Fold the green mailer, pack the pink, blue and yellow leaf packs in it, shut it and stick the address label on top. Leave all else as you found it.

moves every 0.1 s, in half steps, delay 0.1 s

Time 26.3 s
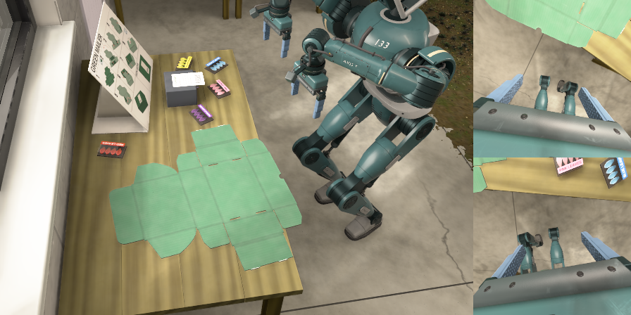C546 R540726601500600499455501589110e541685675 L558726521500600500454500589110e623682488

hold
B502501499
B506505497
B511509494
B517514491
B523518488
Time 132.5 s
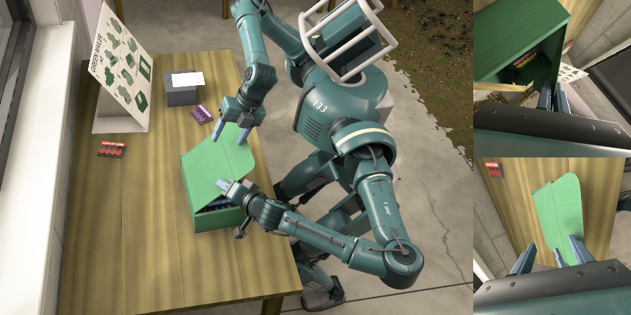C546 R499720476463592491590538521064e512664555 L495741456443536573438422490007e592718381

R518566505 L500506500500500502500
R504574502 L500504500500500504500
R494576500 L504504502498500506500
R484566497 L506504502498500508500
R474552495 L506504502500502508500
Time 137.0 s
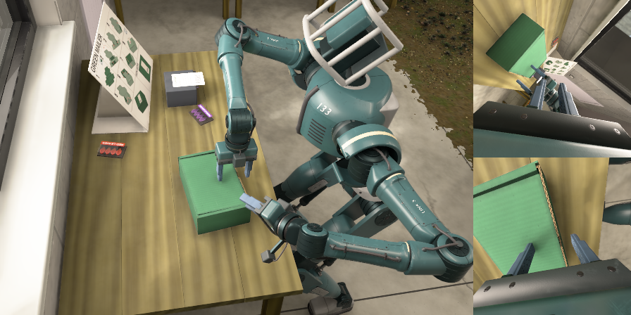C546 R504757477495600498597505523072e501685550 L511728433436528572455411495025e619716384

R481510525 L479500523 B492513500
R481510523 L479500521 B493512501
R483510523 L481500521 B493512501
R483510521 L483502519 B493511500
R486510516 L484502514 B494510500
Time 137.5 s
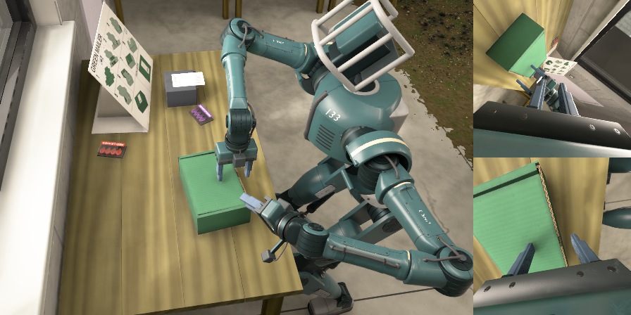C546 R504757477495600499597505523072e505685550 L511728432436528572455411495025e618716375

R488510514 L488500512 B496508500
R492510510 L490500508 B497506500
L494502506
hold
R500510500 L498500500
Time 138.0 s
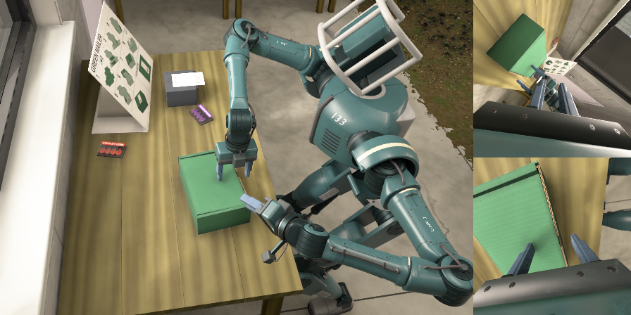C546 R504757477495600499597505523073e507685550 L511728432436528572455411495025e617716371

hold
hold
R498486500500500500500
R498470502
R494456514500500502497
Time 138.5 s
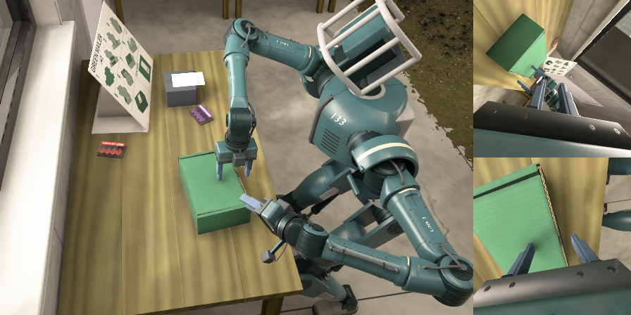C546 R503755477495600498597506523072e507685551 L511728432436528572455411495025e617716371

R489454532498500504494
R478466561496500510500
R467482587496502516496
R463492599497502518500
R463494601497502518496e523492601
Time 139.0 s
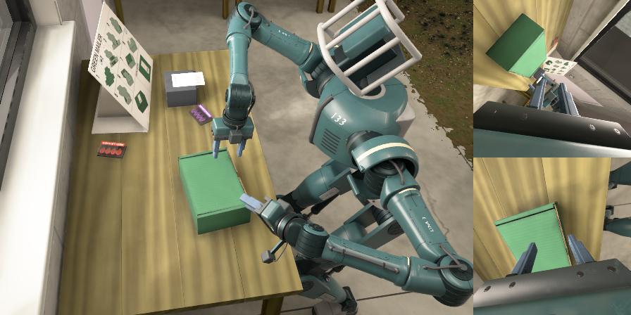C546 R498746492485599496596515522062e510680565 L511728432436528572455411495025e617716371

R463496601497502518500e529498601
R463494601497500518496e535506601
R463494601497500518500
R463494601499502518496
R465496601499502520500
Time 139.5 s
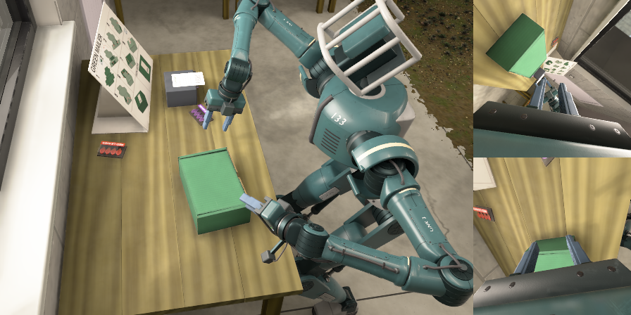C546 R488745519468595492592533520051e518681593 L511728432436528572455411495025e617716371

R469498601497502520496
R475498601497502522500
R479500603497502524496e577556590
R487502602495502526500e589568583
R493504602495502526497
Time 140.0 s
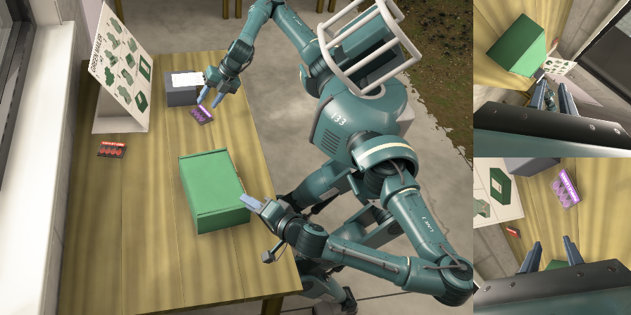C546 R481745547449585490584552517043e535694619 L511728432436528572455411495025e617716371

R499506602495502528500
R505508602495502530497
R511510604495504530500
R515512604495504532497
R517512604493502534500e653626477
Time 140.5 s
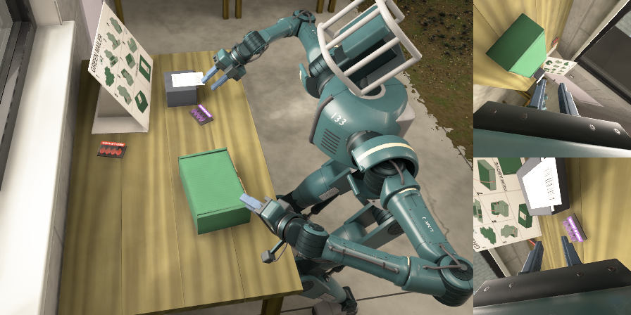C546 R482746574427567486566574513033e567723636 L511728432436528572455411495025e617716371

R517512600493502532500e643608460
R515510582495502526500e607574457
R510508558499502518500e569540466
R505504532498502510500
hold
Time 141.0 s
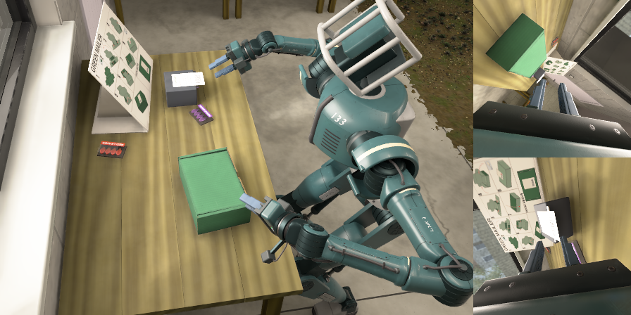C546 R485749595413547485547588508034e599747627 L511728432436528572455411495025e617716371

hold
hold
R492512502
R484526504500500500497
R476536507
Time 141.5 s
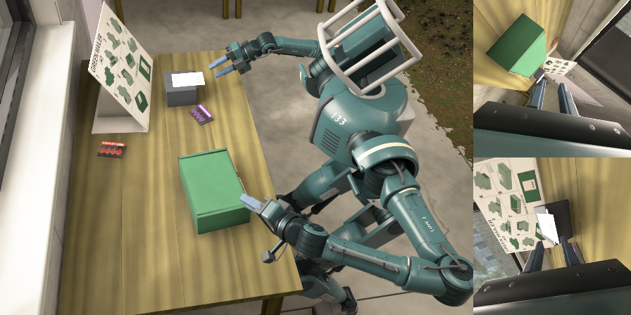C546 R484750596413547485546588508034e600747627 L511728432436528572455411495025e617716371

R474534507502502500496
R470522503e472502507
R468510497e466498511
R470504495e466494511
R476502497500500500484e472494509
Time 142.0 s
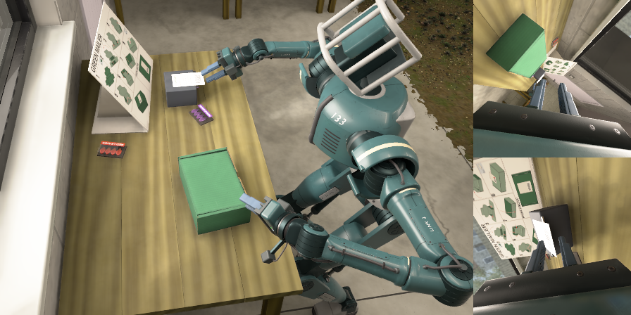C546 R476757597413547486546588508028e594747629 L511728432436528572455411495025e617716371

R486498498
R496496498498500500481
R498492498
R498490500
R502502500
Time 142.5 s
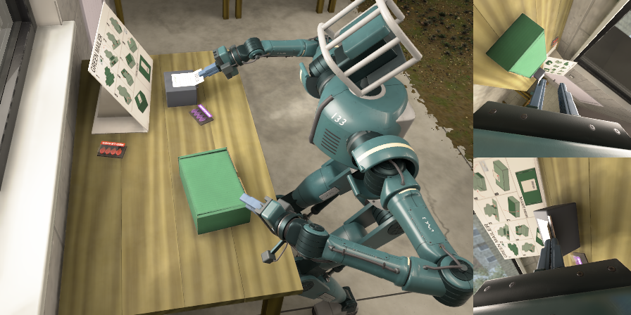C546 R473754596412545486545589507000e590746630 L511728432436528572455411495025e617716371

R504500500502500496500
R504498500
R504494500
R504484502
R506476502
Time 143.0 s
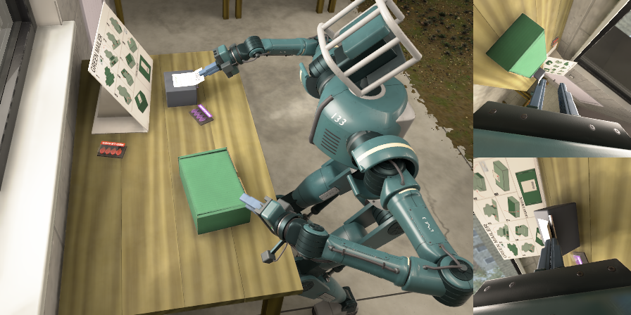C546 R474753596413547486546588507000e590745630 L511728432436528572455411495025e617716371

R510464502
R510460500e498500500
R506472500
hold
hold
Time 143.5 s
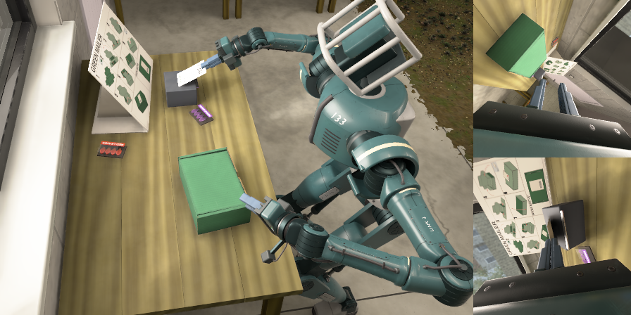C546 R476745597413547486546588508000e589744631 L511728432436528572455411495025e617716371

R500500500
R502496500
R504476502500498494500
R506456498502498486500
R505450476503498480500
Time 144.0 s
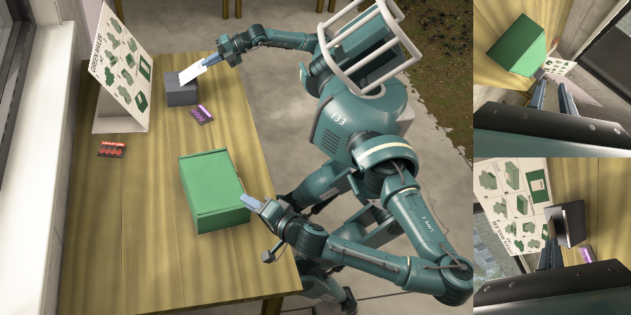C546 R476742597414550486549587508000e589743631 L511728432436528572455411495025e617716371

R500454448505498474500
R493470418505496472500
R489486400505496474500
R489494392505498474500
R491494390505498474500
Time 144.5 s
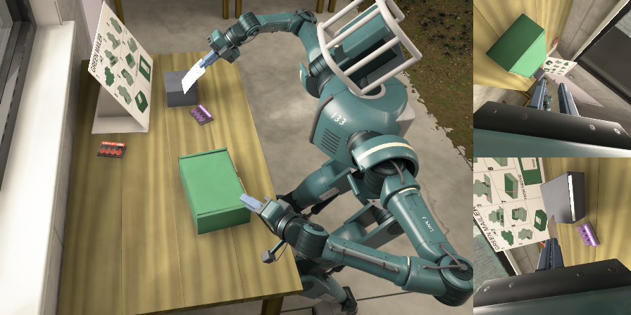C546 R475733578429569486568572513000e567723636 L511728432436528572455411495025e617716371

R493494390505496478500e397398459
R495494390503496482500e408404449
R499494394502496486500e420416440
R505498390502496490500e426426434
R509498390500496496500e434438430
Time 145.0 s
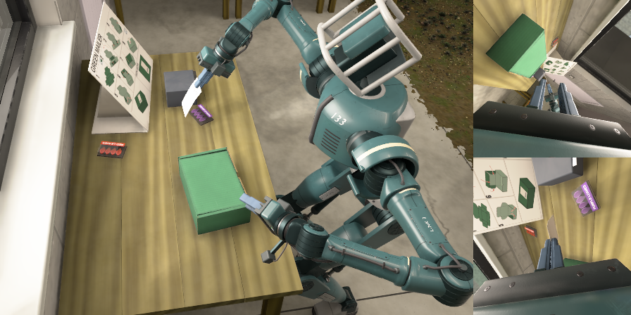C546 R474732548443582487580558518000e541696624 L511728432436528572455411495025e617716371

R513498392500496500500e442444428
R517500391498494506500
R521500393496494510500
R525502391494496512500
R527500393494496514500e461462407
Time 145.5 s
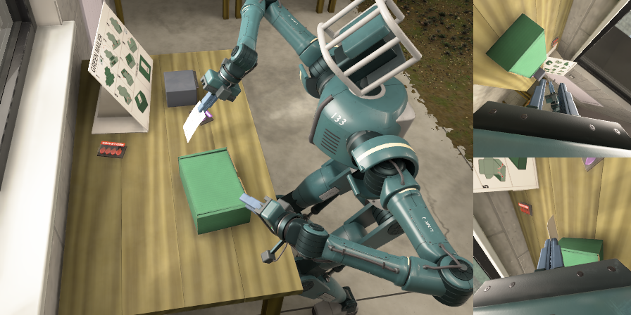C546 R479732519441579485577561520000e524682603 L511728432436528572455411495025e617716371

R529502393496496514500e467462399
R527500393494496516500e473470395
R527504393494496516500e477480391
R527506397496496514500e483486390
R527520411496496510500e485496400
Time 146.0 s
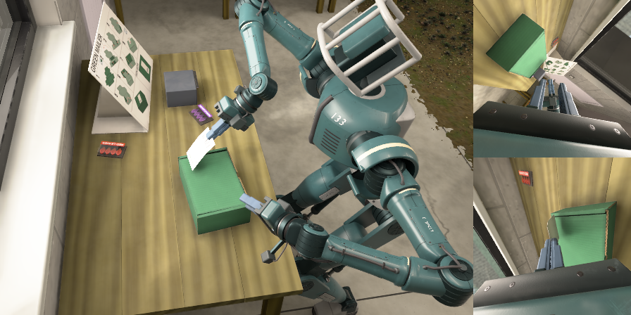C546 R486733490431570480567572520000e516673575 L511728432436528572455411495025e617716371

R528536433
R527548463
R526552485
R522552499
R518548503
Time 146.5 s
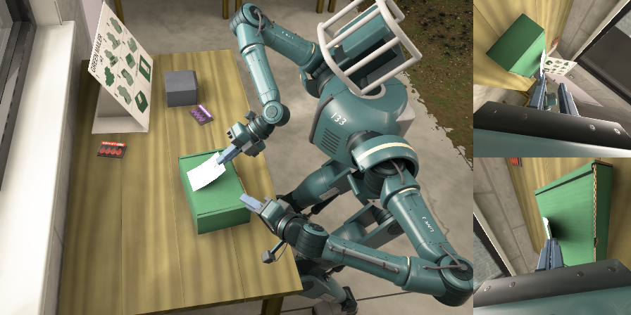C546 R493744478429567478564574520000e512676555 L511728432436528572455411495025e617716371

R512538504
R506526502500500502510
R504514502
hold
hold
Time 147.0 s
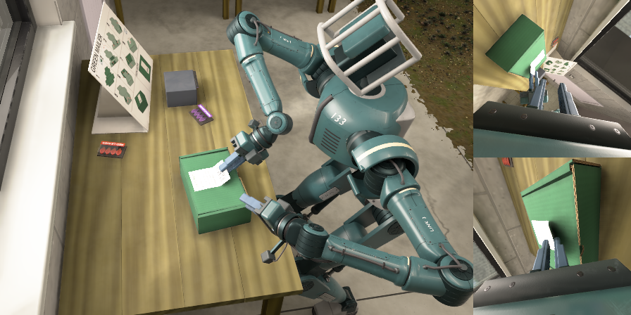C546 R496751478429567478564575520010e510680551 L511728432436528572455411495025e617716371

R500498500500500498504
R506496502
R518492505
R542490515504500490500e510482506
R561490520507500478486e510480514
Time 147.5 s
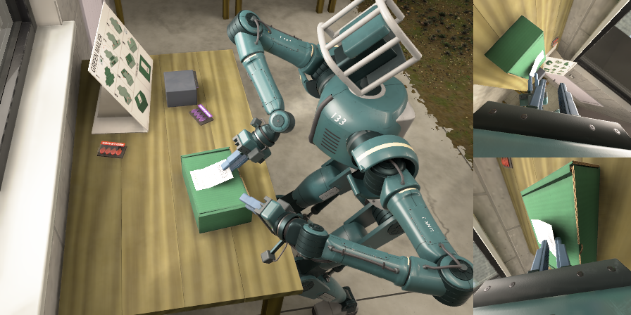C546 R499750479430568478565573520014e510679552 L511728432436528572455411495025e617716371

R539494521509500470500
R504500516511500468500
R492502508507500480500
R496500502502500492500
hold
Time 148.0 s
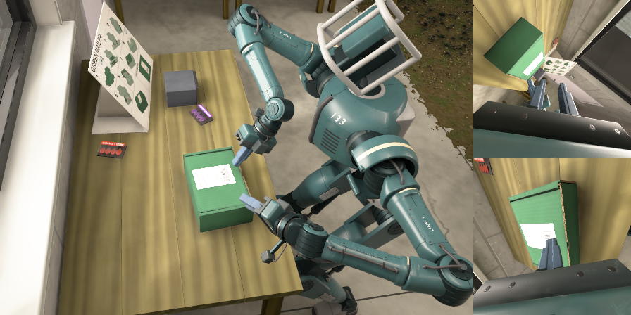C546 R505749483447583484579556525000e511678558 L511728432436528572455411495025e617716371

hold
R466516503504504486500
R438530506509508472500
R450540508511506464500
R484536502509502464500
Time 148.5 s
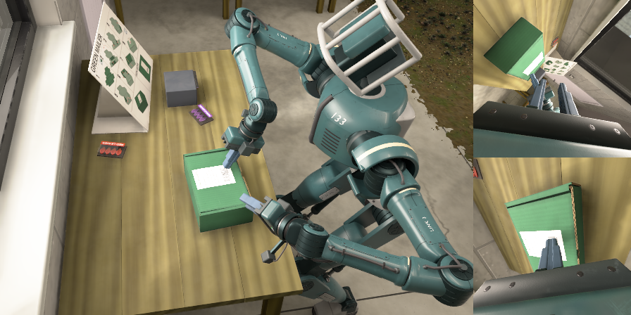C546 R496753484459590489587543524000e508682561 L511728432436528572455411495025e617716371

R498508500509500468500
R504488494509500468500
R513486460509500470500
R526494431507500472500
R520516447505500482500
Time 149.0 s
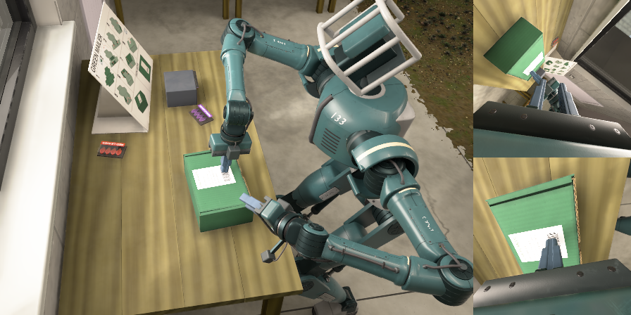C546 R497754479488599497596512526000e505689557 L511728432436528572455411495025e617716371

R507528482
R500508500
R492486500
R464484491502500496500
R440492486502500494500
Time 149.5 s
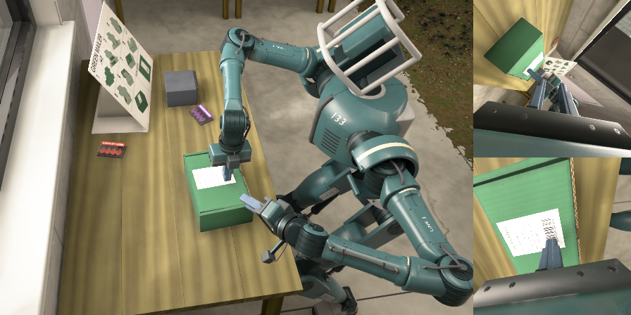C546 R498754474494600499596506526000e505692549 L511728432436528572455411495025e617716371

R454516487
R484526494
R498506500500500500500
R494488498
R464486491
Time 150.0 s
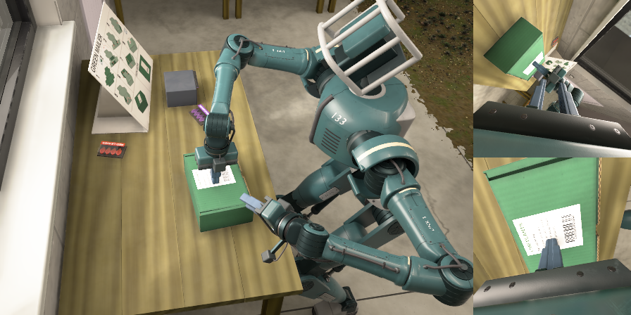C546 R490756472497600499596503526000e504695545 L511728432436528572455411495025e617716371

R439492484
R452516487
R482528495e500510490
R498506500
R498492506
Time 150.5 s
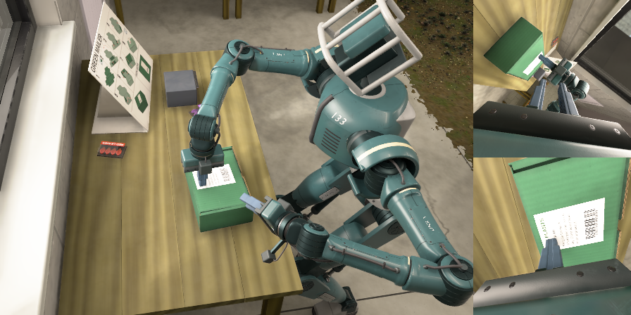C546 R481755469497600499596503526000e505697541 L511728432436528572455411495025e617716371

R489488538
R482492569
R486514554
R495526520
R500508502
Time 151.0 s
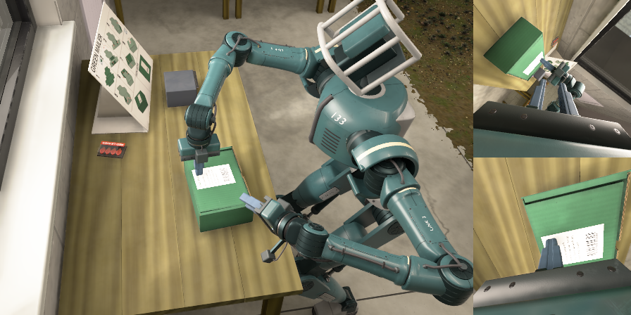C546 R478755479497600499596504526000e503696550 L511728432436528572455411495025e617716371

R506492502
R536488509
R565492516
R548512515
R518526505
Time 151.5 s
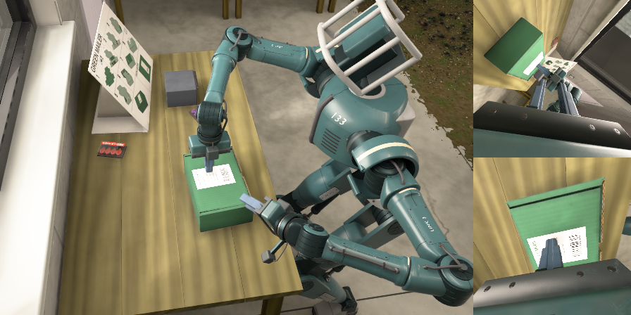C546 R487754482497600499596504526000e504694554 L511728432436528572455411495025e617716371

R502508500
R500488498
R500486498
hold
hold
